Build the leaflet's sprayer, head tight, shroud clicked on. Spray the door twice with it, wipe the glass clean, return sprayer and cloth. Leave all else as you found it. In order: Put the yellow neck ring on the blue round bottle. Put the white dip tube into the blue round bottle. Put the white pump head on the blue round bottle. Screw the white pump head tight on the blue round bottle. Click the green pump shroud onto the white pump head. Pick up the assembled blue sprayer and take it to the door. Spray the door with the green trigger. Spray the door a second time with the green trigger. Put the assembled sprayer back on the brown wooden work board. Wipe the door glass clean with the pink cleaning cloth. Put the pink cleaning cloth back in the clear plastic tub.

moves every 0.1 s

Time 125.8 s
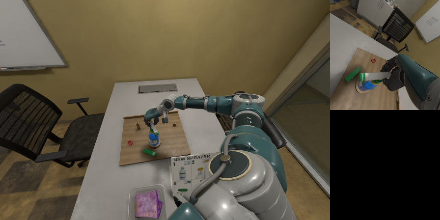C547 R479653354498600500401498513011t506535622i524556624m505566627r487562622l472558609e575581321 E461547

R498499494500528500500t513537482i496484492r501494498
R496499495500533501500
R496500496500535500500
R495500498500536500500t512536482i499480491r502494498
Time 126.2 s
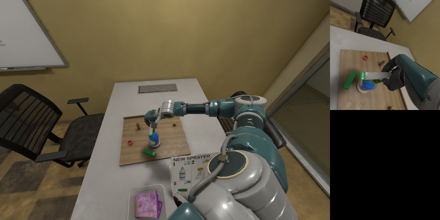C547 R478653353498600501413498549011t505535622i520558624m504566627r486563622l472558609e577582320 E461547

R496500500501539500500
R496500501501541500500
R496500501501541500500
R496500501500541500500
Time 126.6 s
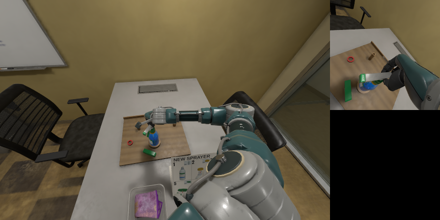C547 R477653354498600503458497590011t504535622i520557624m504566627r486564622l472558609e571592319 E461547

R497500501500542499500
R498500502500542499500
R498500502500541499500
R499500502500537499500t513536482i500482491
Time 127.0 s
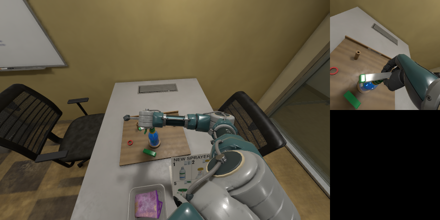C547 R476653355499600503513497599011t504535622i520557624m504566627r486564622l472558609e558604319 E461547

R499502501500529499500
R500503500500520498500
Ri493490495m500482492
R500503498500503499500i493493497
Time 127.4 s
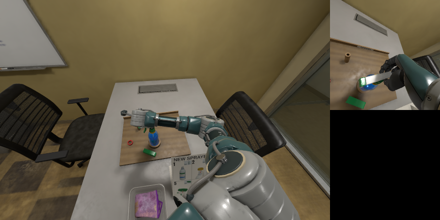C547 R477653356501600503536497593009t502536621i525553622m505566627r487565622l472558609e549610318 E461547

R500503498
Rt515535483i497487494
hold
hold
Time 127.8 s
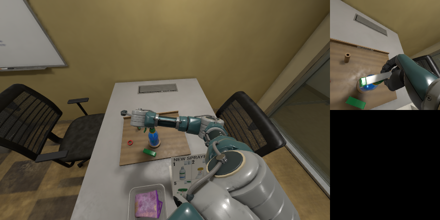C547 R476653356501600503536496593009t502536621i523554623m505566627r486565622l472558609e549610318 E461547

R500501498t510522493i498492497m499489496r501495498
R500499498t502504499i500499499m500498499r500499500
R500498499t500499500i500501500m500501500r500501500l500501500
R500496499t500499500i500502500m501501500r500502500l500502500
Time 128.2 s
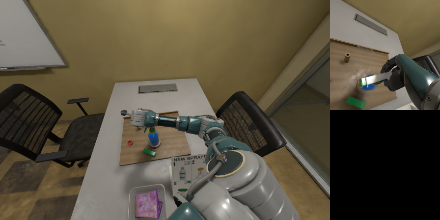C547 R477653356501600503536497593012t501534621i523555623m505568628r486566623l472558609e549610318 E461547

R500492498t501499499i500502500m500501499r501502500l500503500
R499487498t501498500i500502500m500502499r501503500l500503500
R500478498t505493501i500509501m499505498r501506499l500510500
R500473498t511485503i500516502m499510498r500510499l501513500e500490508
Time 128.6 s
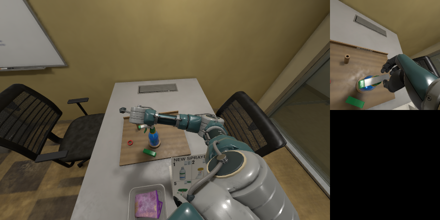C547 R476648356501600503536497593019t502530621i523558623m505571627r487570622l472563609e549608319 E461547

R500477498t511481503i499521502m499513499r500512499l500516500
R500487499t508481502i499521501m499514499r500514500l499520500
R500495499t504483501i499520501m499515500r501517500l499521498
Rt502483500i499519500m500516500r501517500l500519496
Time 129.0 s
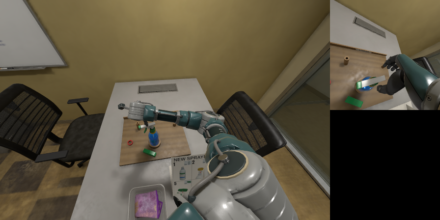C547 R477642356501600503536497593062t513508625i522584626m504587625r487587622l472587610e548606321 E461547

R499499498t502482499i499517500m500517500r500517500l501514494
Rt501484498i499512499m500514499r500514500l500511494
Ri500508499l500507496
Ri500505499m500504500l499506497
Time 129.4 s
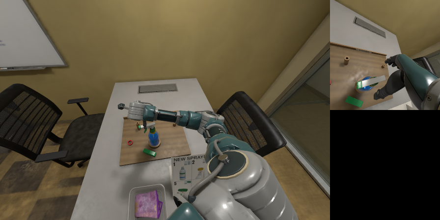C547 R476642356501600503536497593096t515489623i521602625m504605625r487606622l473600605e548606321 E461547

hold
Rl499504498
hold
Ri501501500r500492501l500499500
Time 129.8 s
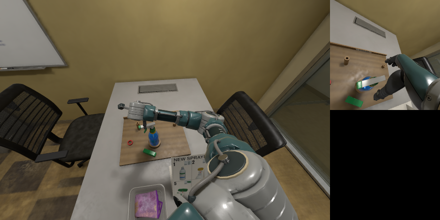C547 R476642356501600503536497593096t515487623i521604625m504607626r487607622l472604602e548606321 E461547

Rm501500500r500464497l502480507
Ri502501500m502500500r502438471l505449499
Ri502501500r502445451l507437472
Rr502470450l505457454
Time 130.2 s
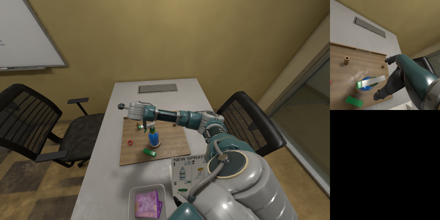C547 R476642356501600503536497593096t515487623i523606624m506607626r489542586l478544591e548606321 E461547

Rr501493473l502484460
Rr501499493l500501480
Rr501500498l501500496
Rr500501496l501500497
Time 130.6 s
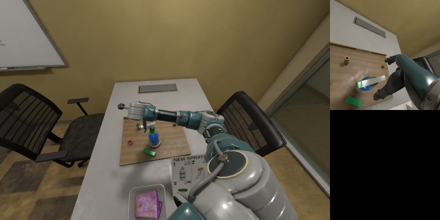C547 R476642356501600503536497593096t515488623i524606624m506607626r490540570l479539562e548606321 E461547

hold
Rr500500498
Rr500500499
hold
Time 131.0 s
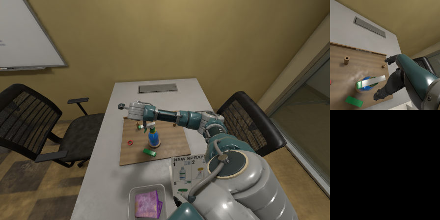C547 R476642356501600503536497593096t515488623i524606624m506607626r490540566l479539560e548606321 E461547

hold
hold
hold
hold
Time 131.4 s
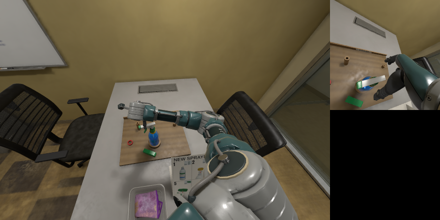C547 R476642356501600503536497593096t515488623i524606624m506607626r490540566l479539560e548606321 E461547

hold
hold
hold
hold
